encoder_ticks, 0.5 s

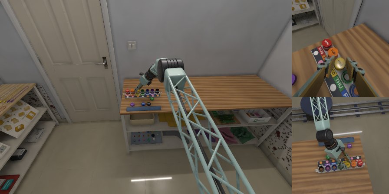R joints -4 77 45 42 39 -75, 1218 218 68, 37 44 -81, 77 -64 0, 42. Torso joints 208. Camera 64 204 870, 78 -5 -62, -6 -100 0
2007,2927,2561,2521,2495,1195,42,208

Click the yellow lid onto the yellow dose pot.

2005,2926,2559,2510,2499,1205,32,208
